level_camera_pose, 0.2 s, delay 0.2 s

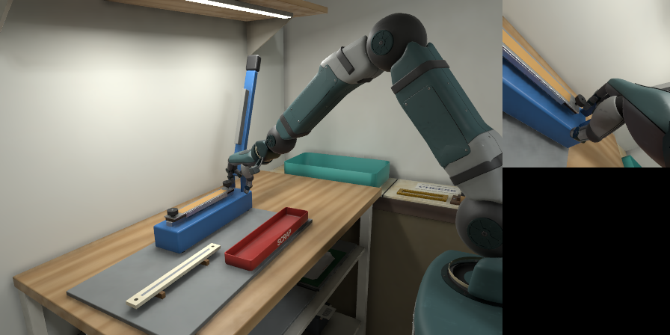R -50 327 1027, -13 93 35, -73 -33 60, 28, tips 15 14 125, 14 73 125, 6 43 74. Base. Camera 435, -1 26 97, 100 4 0
R488582507487593535427467560028t500500500i500500500m500500500 B500500500

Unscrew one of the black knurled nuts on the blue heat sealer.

R480582506487594531426470560033i500508500 B500500501
